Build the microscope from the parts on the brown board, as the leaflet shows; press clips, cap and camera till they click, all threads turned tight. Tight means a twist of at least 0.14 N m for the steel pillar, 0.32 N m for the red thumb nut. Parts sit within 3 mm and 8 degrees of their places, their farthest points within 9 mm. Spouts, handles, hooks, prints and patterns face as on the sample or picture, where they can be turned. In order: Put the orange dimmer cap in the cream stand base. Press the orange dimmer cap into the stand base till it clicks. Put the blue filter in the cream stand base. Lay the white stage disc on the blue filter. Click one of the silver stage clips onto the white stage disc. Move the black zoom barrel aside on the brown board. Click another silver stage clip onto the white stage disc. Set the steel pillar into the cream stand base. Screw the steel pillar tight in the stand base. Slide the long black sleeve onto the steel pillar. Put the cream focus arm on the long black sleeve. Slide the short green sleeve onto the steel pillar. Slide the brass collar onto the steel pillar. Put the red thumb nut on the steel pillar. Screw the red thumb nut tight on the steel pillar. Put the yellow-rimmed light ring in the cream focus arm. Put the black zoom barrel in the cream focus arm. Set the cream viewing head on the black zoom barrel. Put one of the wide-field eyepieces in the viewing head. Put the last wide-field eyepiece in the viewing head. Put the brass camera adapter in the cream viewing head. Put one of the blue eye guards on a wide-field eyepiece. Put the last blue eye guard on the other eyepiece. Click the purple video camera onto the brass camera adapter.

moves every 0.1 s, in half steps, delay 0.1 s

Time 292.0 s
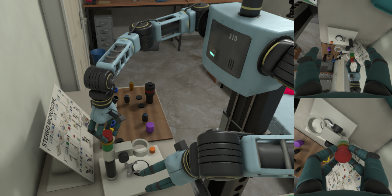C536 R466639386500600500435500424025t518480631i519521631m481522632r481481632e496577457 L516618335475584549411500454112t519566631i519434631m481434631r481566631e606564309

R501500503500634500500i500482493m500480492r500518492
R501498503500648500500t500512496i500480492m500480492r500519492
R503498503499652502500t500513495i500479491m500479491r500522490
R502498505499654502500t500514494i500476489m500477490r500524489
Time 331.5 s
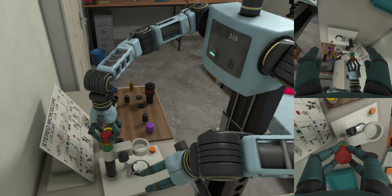C536 R466641386500600500599500488016t519484629i519516630m481519630r481482630e497583457 L516618335475584549411500454112t519566631i519434631m481434631r481566631e606563309

R500496504500548500500r500524489
R500496504500550500500
R500496504500550500500
R500496504499550502500m500476489
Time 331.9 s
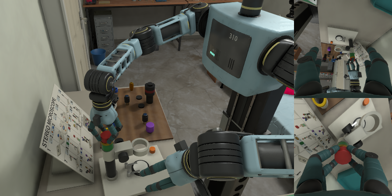C536 R466641386500600500592500461015t519485629i519516630m481519630r481482630e497583457 L516618335475584549411500454112t519566631i519434631m481434631r481566631e606563309

R500496504499548502500
R500496504500546500500
R500496504500532500500
R500496504500518500500
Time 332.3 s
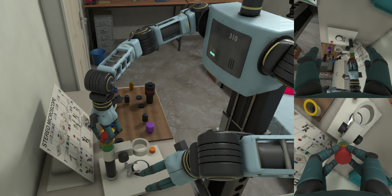C536 R466641386500600500579500438015t519485629i519516630m481519630r481483630e497583457 L516618335475584549411500454112t519566631i519434631m481434631r481566631e606563309

hold
hold
hold
R500496504499516502500t499514494i500474487m500473487r500527487
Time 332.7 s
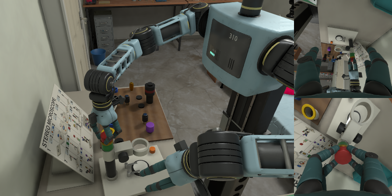C536 R466641386500600500576500435015t519485629i519516630m481519630r481483630e497583457 L516618335475584549411500454112t519566631i519434631m481434631r481566631e606563309

R500496504499530502500t499515494i500473486m500472486r500528486
R500496504500542500500
R500496504500546500500
R500496504500546500500m500471486
